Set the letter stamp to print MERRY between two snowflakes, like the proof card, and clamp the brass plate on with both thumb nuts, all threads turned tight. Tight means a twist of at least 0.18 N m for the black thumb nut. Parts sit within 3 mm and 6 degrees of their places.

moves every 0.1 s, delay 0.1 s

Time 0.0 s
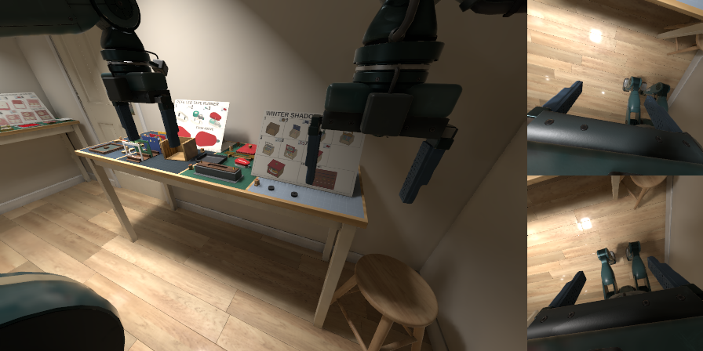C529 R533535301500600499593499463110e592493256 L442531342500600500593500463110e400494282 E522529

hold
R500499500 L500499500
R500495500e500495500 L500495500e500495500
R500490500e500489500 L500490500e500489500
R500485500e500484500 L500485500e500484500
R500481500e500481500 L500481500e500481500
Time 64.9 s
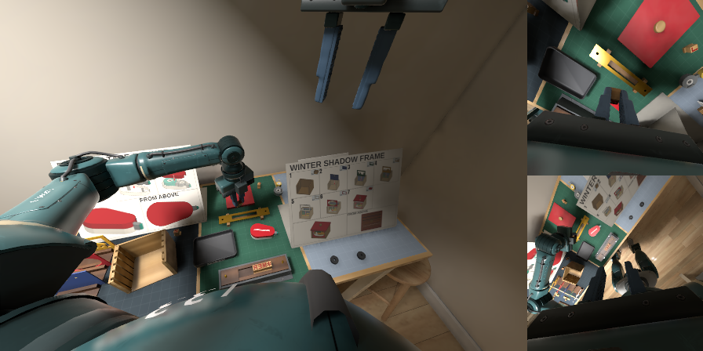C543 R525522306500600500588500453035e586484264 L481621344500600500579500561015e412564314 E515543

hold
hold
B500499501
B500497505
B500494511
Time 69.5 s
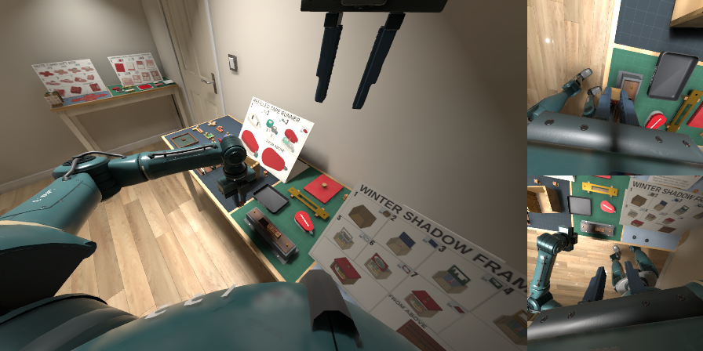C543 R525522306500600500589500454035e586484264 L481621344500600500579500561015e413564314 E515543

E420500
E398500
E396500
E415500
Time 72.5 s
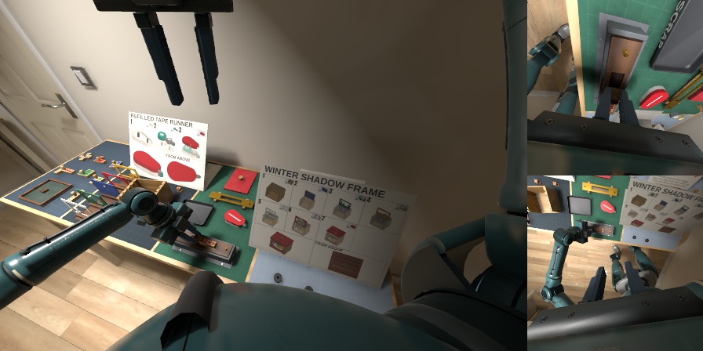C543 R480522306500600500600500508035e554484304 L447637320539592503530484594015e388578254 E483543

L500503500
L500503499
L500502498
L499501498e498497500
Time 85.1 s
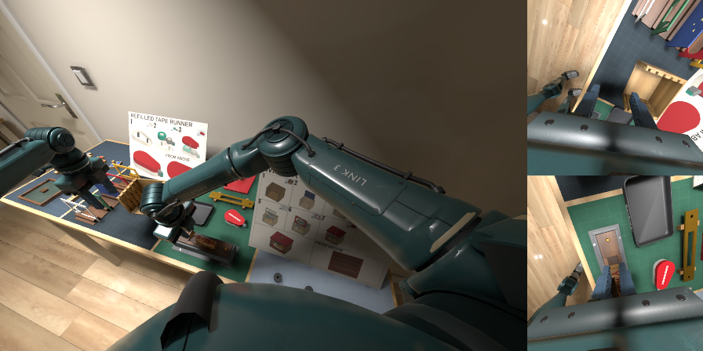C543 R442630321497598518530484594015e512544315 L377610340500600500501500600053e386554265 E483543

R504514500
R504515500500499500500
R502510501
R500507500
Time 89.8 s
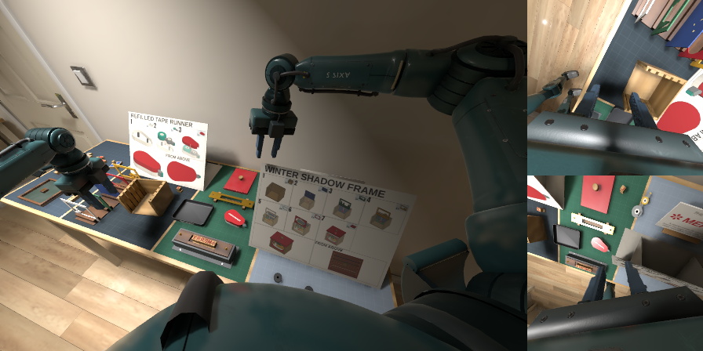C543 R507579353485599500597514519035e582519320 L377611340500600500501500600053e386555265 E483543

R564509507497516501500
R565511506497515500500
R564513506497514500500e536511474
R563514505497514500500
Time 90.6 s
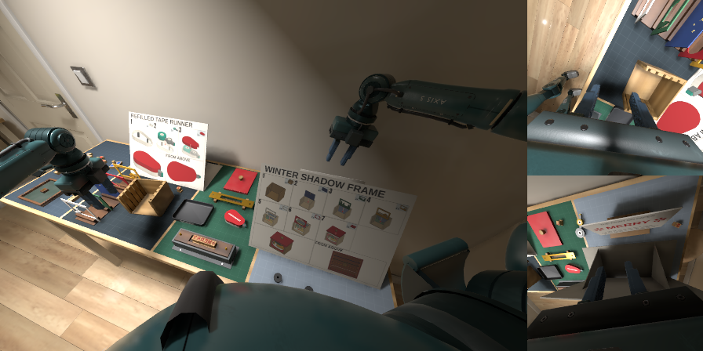C543 R561589358482598499595517474035e615531298 L377610340500600500501500600053e386555265 E483543

R561523501497513500500
R560526499497512500500
R558530497497512501500
R553536494497511501500
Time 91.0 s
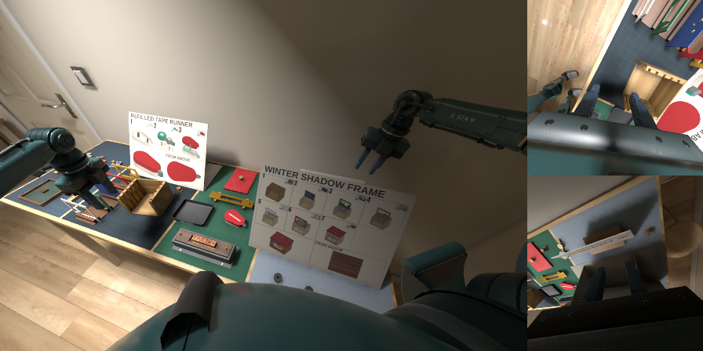C543 R587598358481598497589516456035e622537289 L377611340500600500501500600053e386555265 E483543

R545542491498511500500
R531550485498511500500
R516555481497511500500
R502554480497510500500
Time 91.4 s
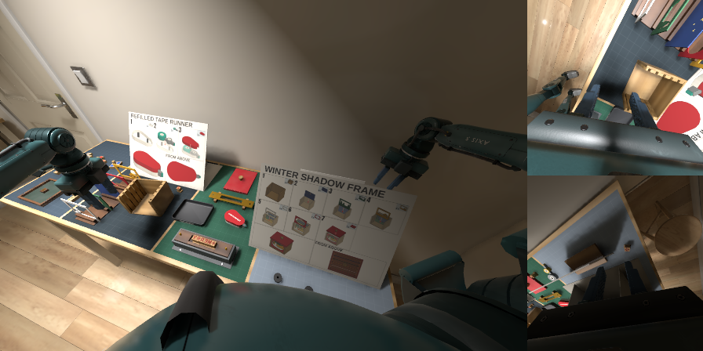C543 R605616354479598497580515442035e624540284 L377610340500600500501500600053e386555265 E483543

R494548482498509500500
R493537487499507500500
R496526493500505500500
R498513497
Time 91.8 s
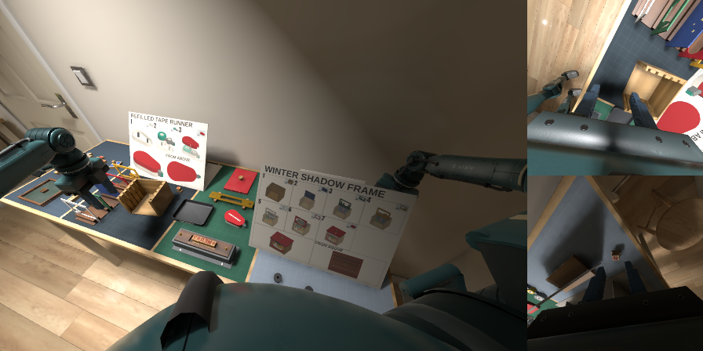C543 R605636347478598496571513431035e624543285 L377611340500600500501500600053e386554265 E483543

hold
hold
hold
hold
R499504500499502500500
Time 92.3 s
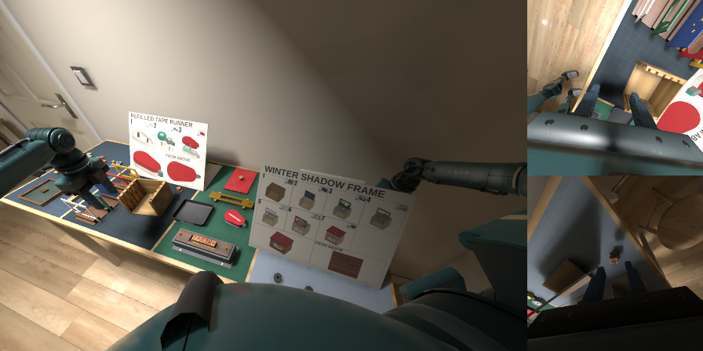C543 R605640346478598497570513430035e624544286 L377611340500600500501500600053e386555265 E483543

R497509500499503500500
R496513500500504500500
R496515500500504500500
R496515499
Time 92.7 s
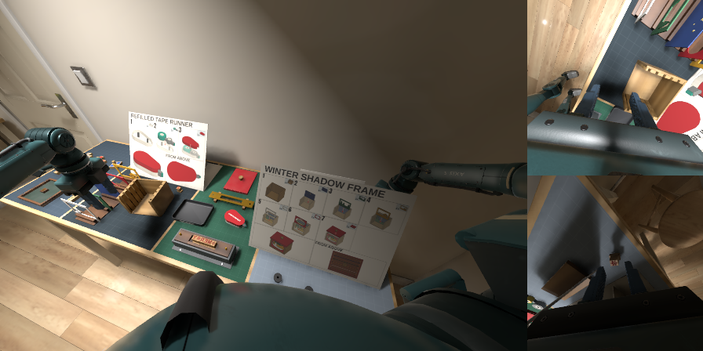C543 R604643346478598497567513427035e623544288 L377611340500600500501500600053e386554265 E483543

R497514500
R498510500
R498507499
hold
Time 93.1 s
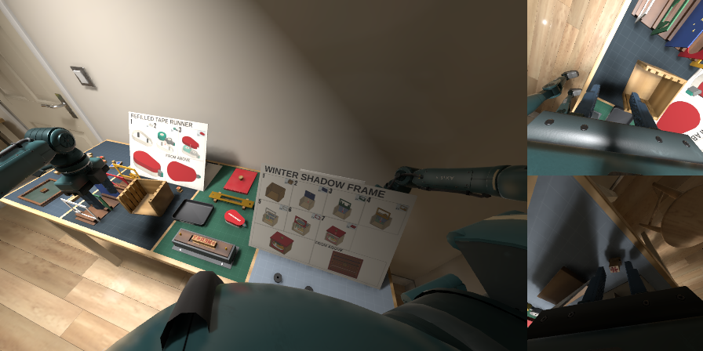C543 R602649346478598497566512426035e621546290 L377611340500600500501500600053e386554265 E483543

hold
hold
R500500501500500500474
hold
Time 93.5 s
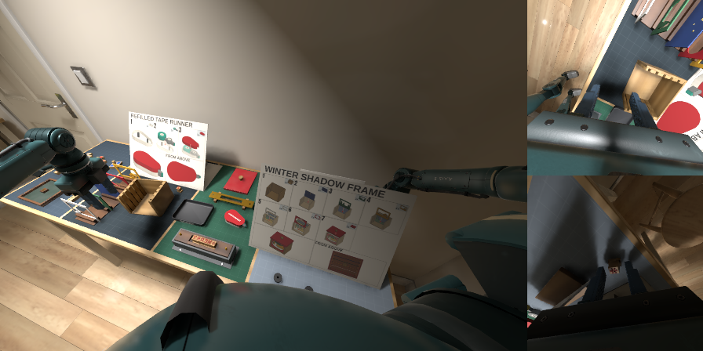C543 R602649346478598497566512426035e621547291 L377611340500600500501500600053e386555265 E483543

R500500500
hold
hold
hold
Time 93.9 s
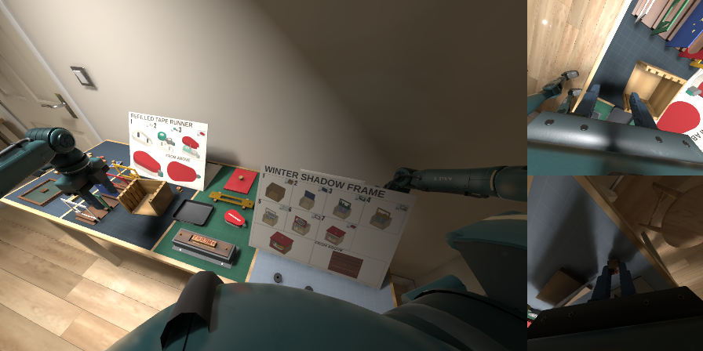C543 R602649346478598497566512426015e621547291 L377611340500600500501500600053e386555265 E483543

hold
hold
R500487500
R500471501
R503455506502496500500
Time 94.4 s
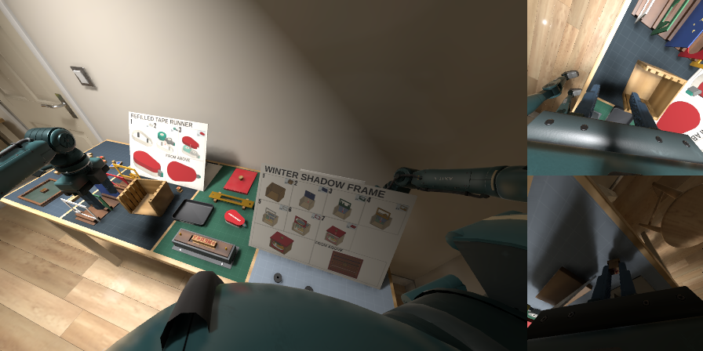C543 R602648346478598497566512426015e621546290 L377611340500600500501500600053e386555265 E483543

R506446512502491501500
R508442518502487501500
R509440523503485500500
R507440524503484500500
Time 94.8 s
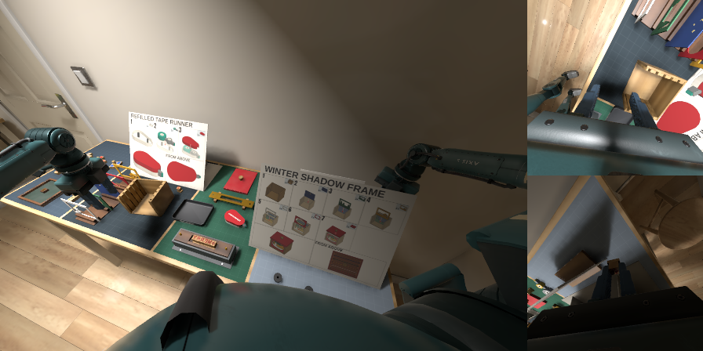C543 R604626351478597498573515434015e625542284 L377610340500600500501500600053e386555265 E483543

R502440523503485500500
R490441518503489500500
R477443513503493500500
R463451505502495499500e496489507 Le500500501
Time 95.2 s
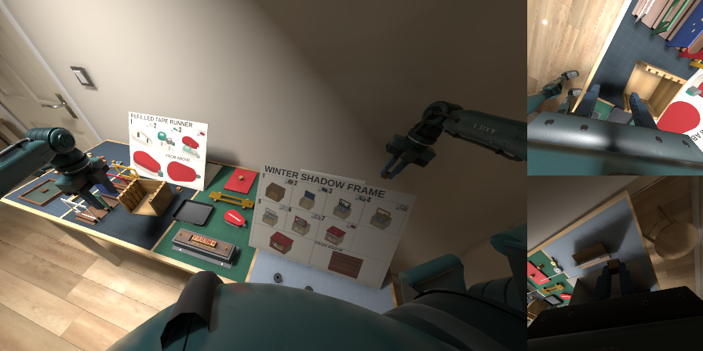C543 R604601360478598498585518451015e624539286 L377611340500600500501500600053e386554265 E483543

R452459499502496499500e496489506
R445467493502497499500
R442474488502498500500
R441481485502499500500
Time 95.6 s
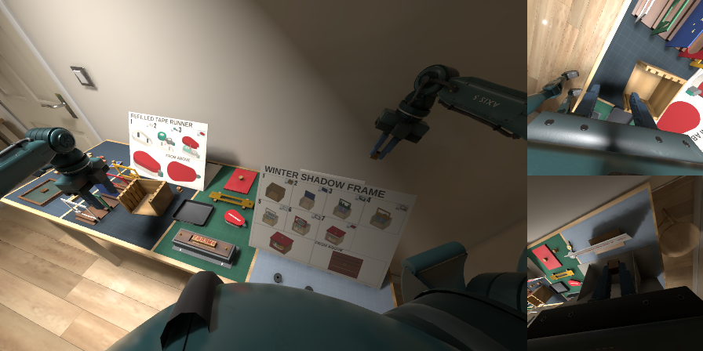C543 R586582360480598501588518457015e622535289 L377611340500600500501500600053e386555265 E483543

R439485483502501500500
R438489481501502500500
R438492480501502500500e486488518
R438495480501503500500e483485520
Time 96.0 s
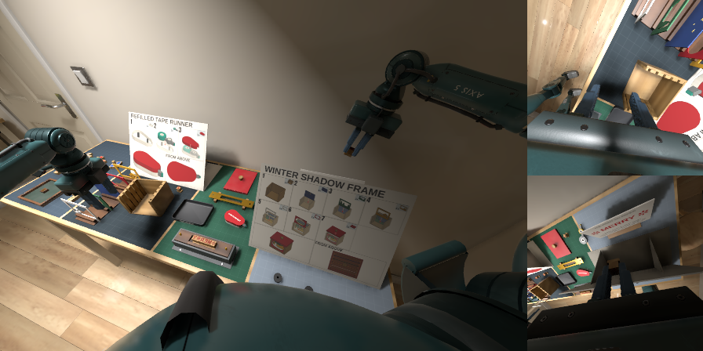C543 R564576354481598504588519457015e619533294 L377611340500600500501500600053e386555265 E483543

R438496479501505500500
R439498478500507501500
R439499478500508501500
R439501478500509501500
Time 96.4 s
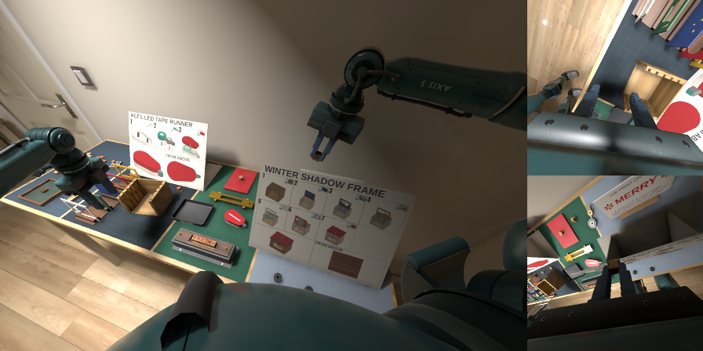C543 R534573344482598507585519451015e610527304 L377610340500600500501500600053e386554265 E483543

R438502478500510501500e458483528
R438503478500512501500e453481526
R439504478499513501500
R438506478499514501500
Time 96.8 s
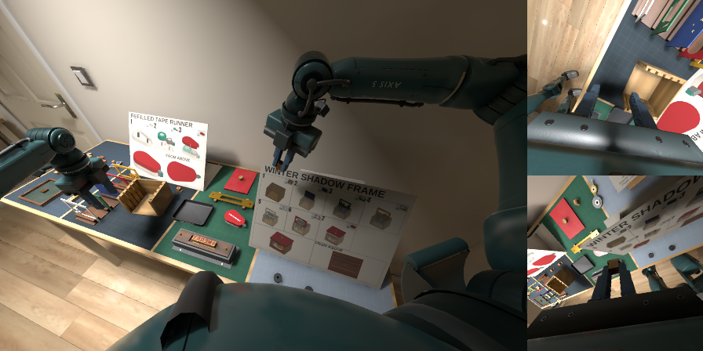C543 R509575334483598509577519439015e592520315 L377611340500600500501500600053e386555265 E483543

R439508480499515502500
R439510480499517502500
R439512481499518502500e436494507
R439516482499519503500e434497502
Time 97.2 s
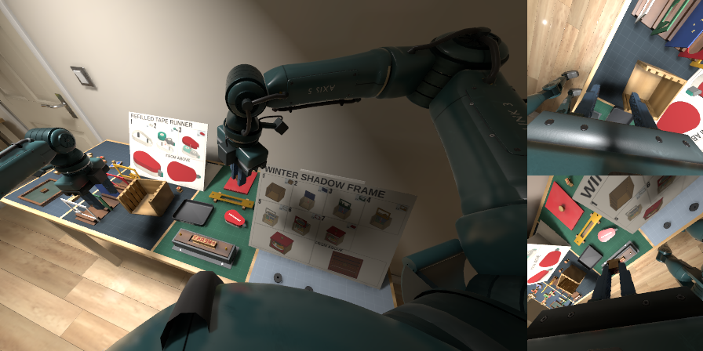C543 R483578325485598511561519423015e566517323 L377611340500600500501500600053e386555265 E483543

R441520484499520503500
R444527486499521503500
R446533489499521503500
R453541494499522503500
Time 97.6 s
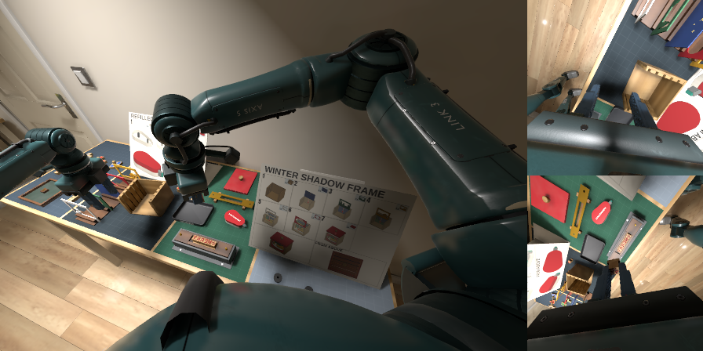C543 R461585319485598514540519410015e539518323 L377611340500600500501500600053e386555265 E483543

R461549499499523504500
R473556506499524504500
R484560511499524504500
R493559513500522504500
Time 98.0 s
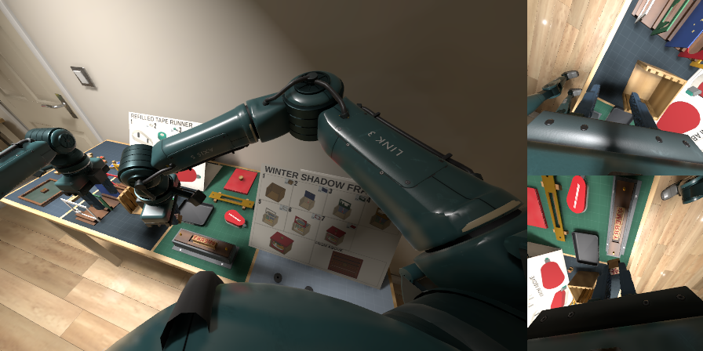C543 R441606317487598517504518402015e519530319 L377611340500600500501500600053e386555265 E483543

R497553513500520504500
R499540510500515503500
R501528507500510502500
R501514504500505501500
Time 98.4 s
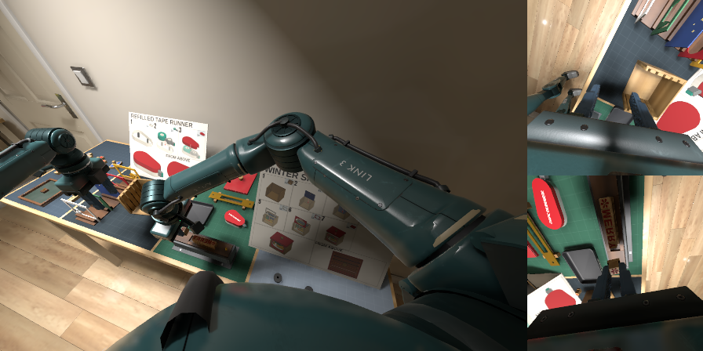C543 R438628321487597520476516404015e514544316 L377611340500600500501500600053e386555265 E483543

R501505502
R501500500500501500500
R501500500
hold
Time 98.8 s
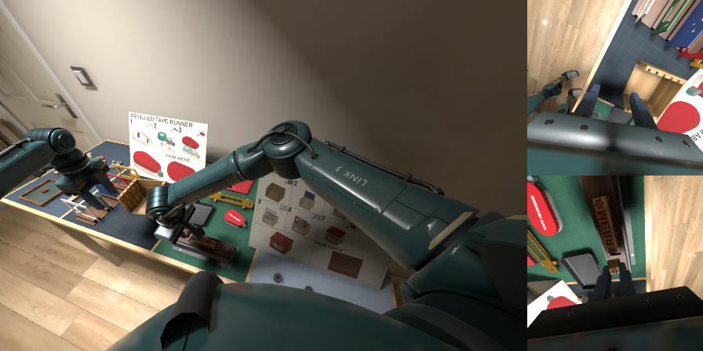C543 R439632321487597520471516406015e514547316 L377611340500600500501500600053e386555265 E483543

hold
hold
R501507501
R502514502
R502515501
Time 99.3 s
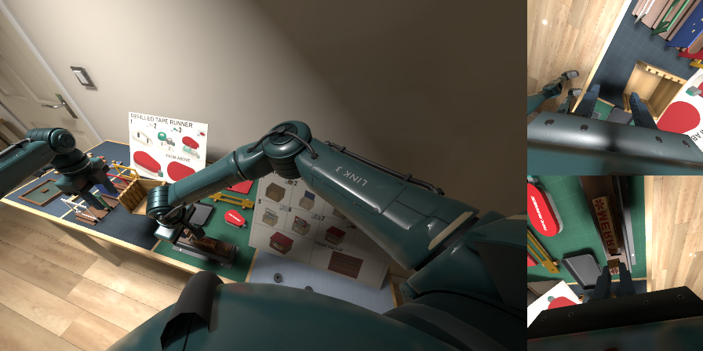C543 R439633322487597520471516406015e514547316 L377611340500600500501500600053e386555265 E483543

R501511500
R501507499
R501505500500500501500
R501503500
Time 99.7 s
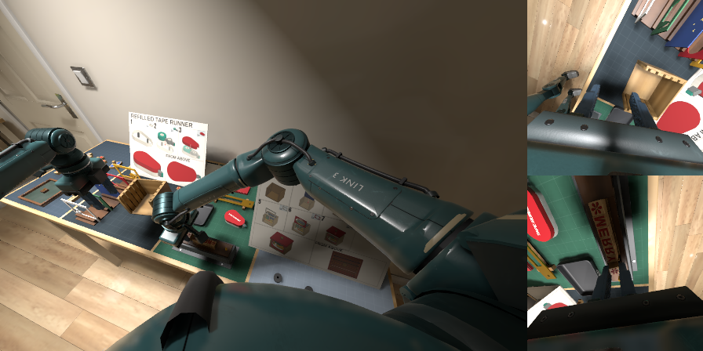C543 R439638322487597520471516406015e514550315 L377611340500600500501500600053e386555265 E483543

R501503499
R500502498
hold
R499501499499500500500
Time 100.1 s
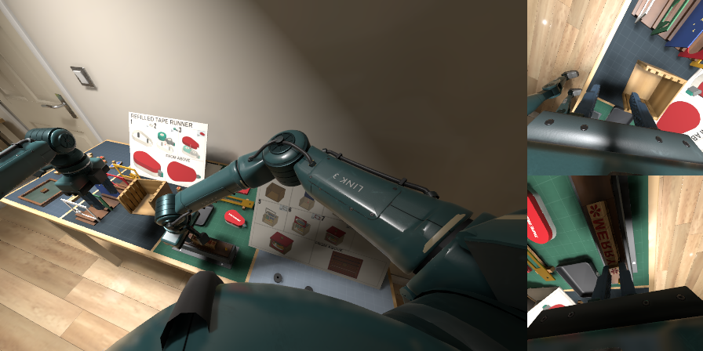C543 R440639321486597520470516406015e514551315 L377611340500600500501500600053e386555265 E483543

R500502500498500500500
R500503501494500502500
R501503502491500503500
R501502502490500503500
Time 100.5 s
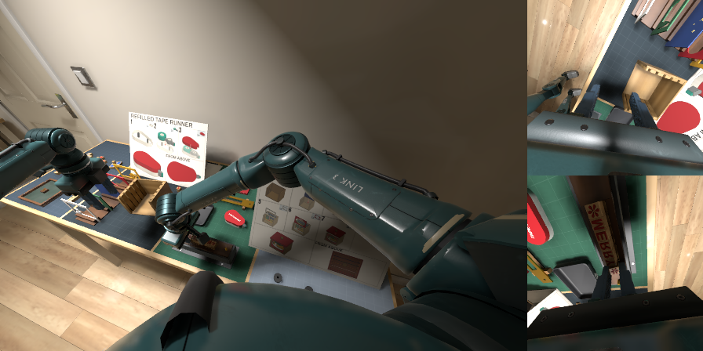C543 R440640321486598516470511405015e515552316 L377611340500600500501500600053e386555265 E483543

R500502502492500503500
R500503501
R500503501
hold
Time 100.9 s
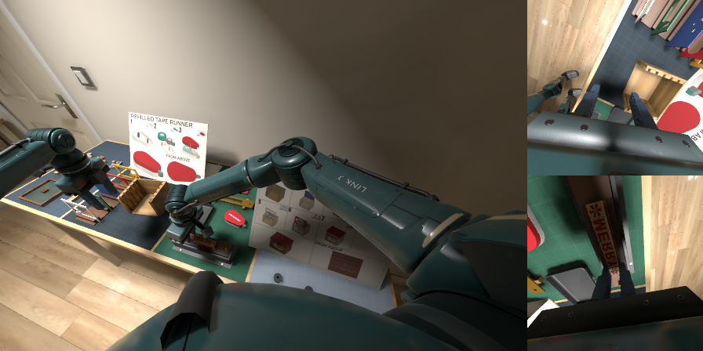C543 R440640322482598505470499405015e518555317 L377611340500600500501500600053e386555265 E483543

hold
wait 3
R501503501500500499511
hold
R500502500500500500500
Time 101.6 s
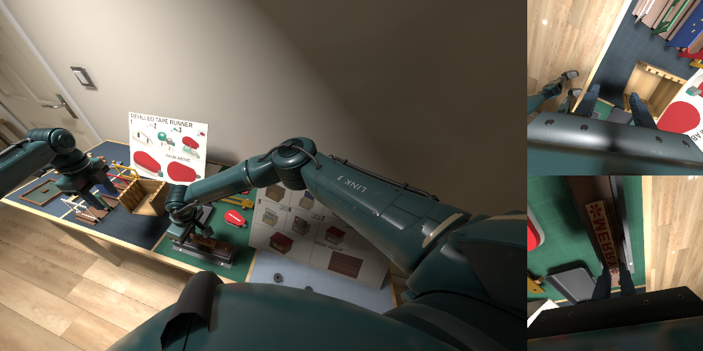C543 R440641322482598505470500405018e518556317 L377611340500600500501500600053e386555265 E483543

hold
hold
hold
R501486500
R505471501500500499500
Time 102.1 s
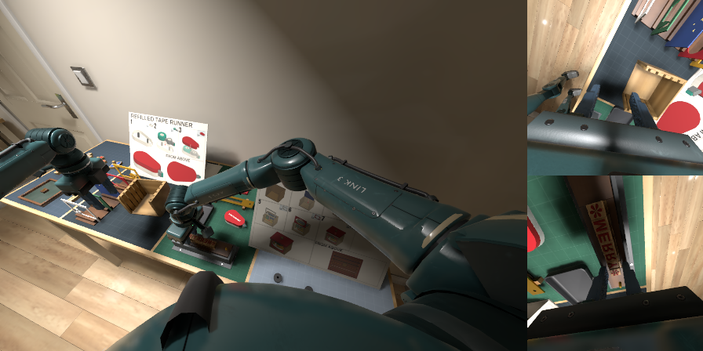C543 R440641322482598505470500405026e518556317 L377611340500600500501500600053e386555265 E483543

R515458504500500498500e516468513
R525453506499500497500e524464515
R531451508498500496500e529464514 Le500500501
R533451508498500496500
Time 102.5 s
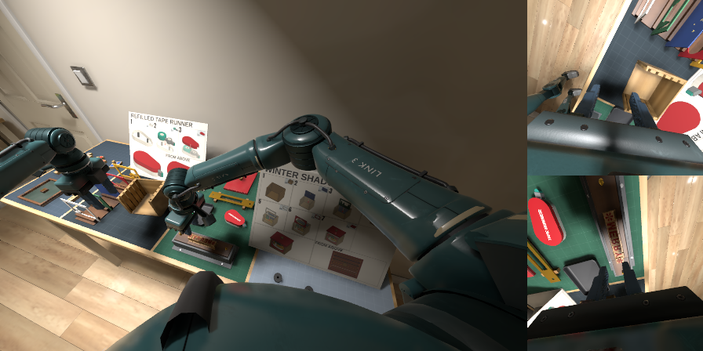C543 R446626323484599505470500405026e525544322 L377611340500600500501500600053e386555265 E483543

R533452507498500496500
R533451508499500495500
R532451509499499495500
R532451509498499496500
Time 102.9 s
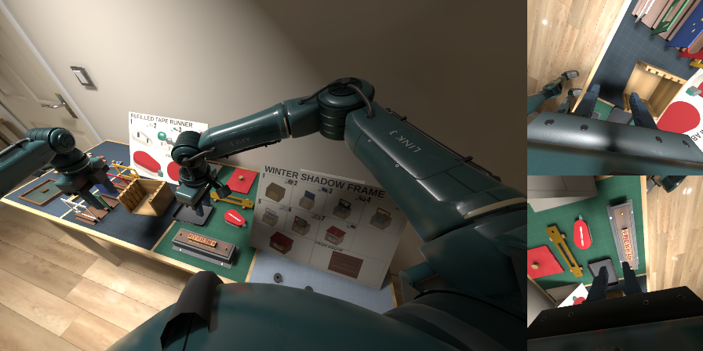C543 R458607326489599503470500405026e538530325 L377611340500600500501500600053e386555265 E483543

R533452509498500496500
R533452509498500495500
R531456508498500495500
R528461507499500496500
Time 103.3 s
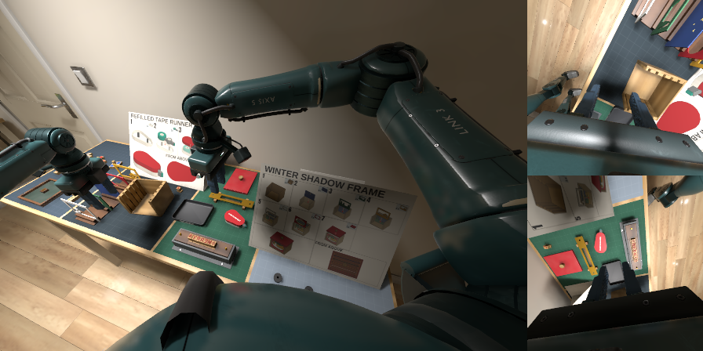C543 R471587330495600502470500405026e550520325 L377611340500600500501500600053e386555265 E483543

R521470506
R515480504499500498500
R508490502
hold
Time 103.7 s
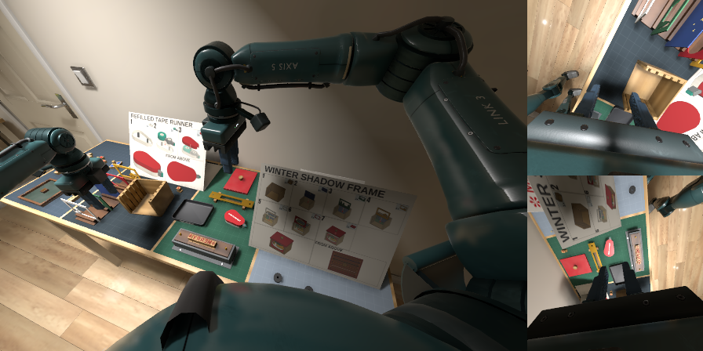C543 R482572333499600500470500404026e557514324 L376611340500600500501500600053e386555265 E483543

hold
hold
B501500495
B503499483
